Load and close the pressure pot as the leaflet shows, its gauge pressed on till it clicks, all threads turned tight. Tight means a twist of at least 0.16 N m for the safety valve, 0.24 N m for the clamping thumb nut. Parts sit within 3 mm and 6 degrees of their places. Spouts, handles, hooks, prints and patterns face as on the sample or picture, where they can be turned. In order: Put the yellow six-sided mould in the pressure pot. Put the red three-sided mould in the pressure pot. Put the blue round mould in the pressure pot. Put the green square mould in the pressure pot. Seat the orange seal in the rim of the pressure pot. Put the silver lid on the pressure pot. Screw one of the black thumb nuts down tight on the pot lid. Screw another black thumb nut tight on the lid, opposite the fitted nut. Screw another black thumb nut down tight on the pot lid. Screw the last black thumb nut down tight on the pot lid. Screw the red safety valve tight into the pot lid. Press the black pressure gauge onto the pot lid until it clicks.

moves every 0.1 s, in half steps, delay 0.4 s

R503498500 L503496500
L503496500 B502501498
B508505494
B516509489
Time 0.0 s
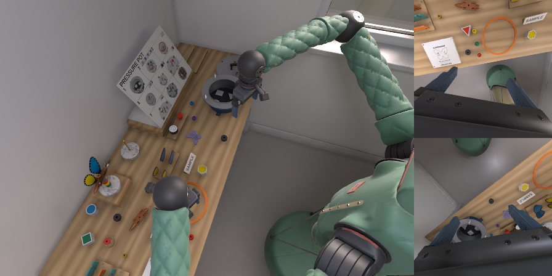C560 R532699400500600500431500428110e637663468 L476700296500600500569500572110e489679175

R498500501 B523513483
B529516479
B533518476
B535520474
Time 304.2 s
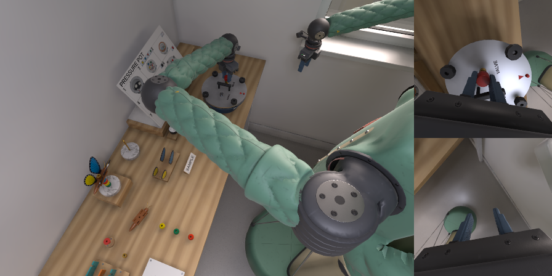C560 R614732484500600500571501571045e730629461 L519742478500600499548500413026e462645371

L501496499501604499500e513506512
L501496499501608499500
L501496499500598500500
L501496499500574500500e511506508
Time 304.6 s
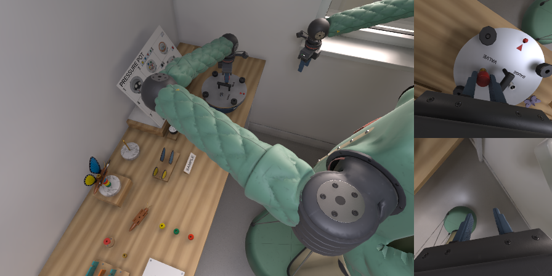C560 R614731484500600500571501571045e730629461 L519742478500600500473500404026e462645371

L501496499501550499500
L501496499500544500500
L500496497500544500500
L501496499501544499500e513504512
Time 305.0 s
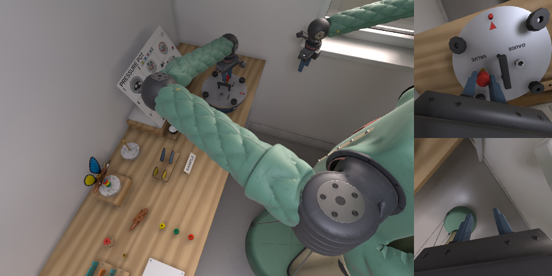C560 R614732484500600500571501571045e730629461 L519742478500600500417500445026e462643371

L500496497500536500500
L501496496500522500500
hold
hold
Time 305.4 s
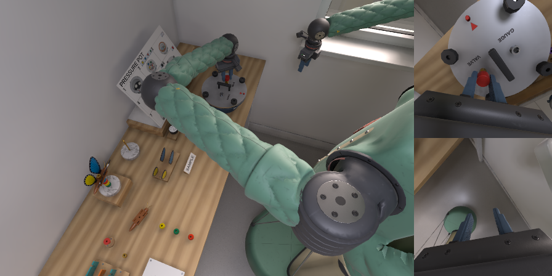C560 R614732484500600500571501571045e730629461 L519742478500600500404500473026e462643372

L500496497500502500514
hold
hold
hold
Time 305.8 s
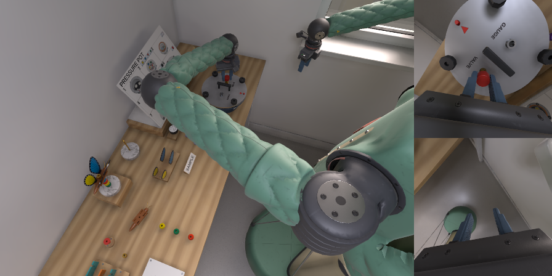C560 R614732484500600500571501571045e730629461 L519742478500600500401500485026e463642372

L500496497
hold
hold
L499478496
L496458493500494500500
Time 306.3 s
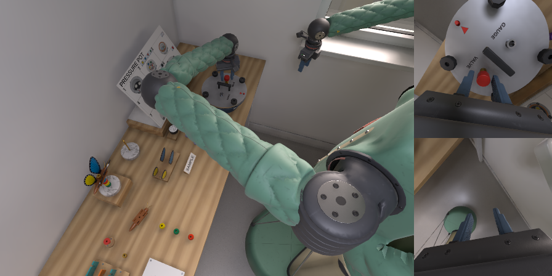C560 R614732484500600500571501571045e730629461 L519742478500600500401500486040e463642372

L476440476500474500500
L452438451500452500511
L425460431501434499500e445478442
L411488417501424499500
L405508411500420500500
